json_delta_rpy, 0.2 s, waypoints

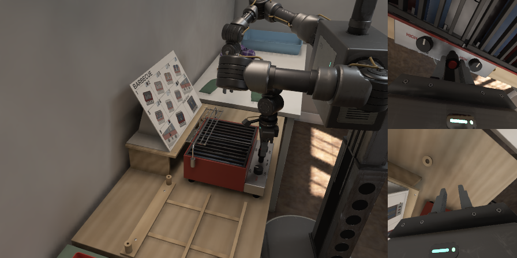R 449 -351 192, 0 0 -100, -87 -50 0, 29. L 298 52 126, 0 0 -100, -1 -100 0, 31. Base. Camera 476 1084 859, 8 -84 -53, -99 -11 2

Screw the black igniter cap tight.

{"right": {"position": {"x": -0.2, "y": -0.3, "z": 0.3}}, "left": {"position": {"x": -0.6, "y": -0.4, "z": 0.2}, "rotation": {"roll": 0.0, "pitch": 0.0, "yaw": -30.0}, "grip": 0.18}, "base": {"forward": 0.1, "left": 0.0, "turn_left": 0.0}}
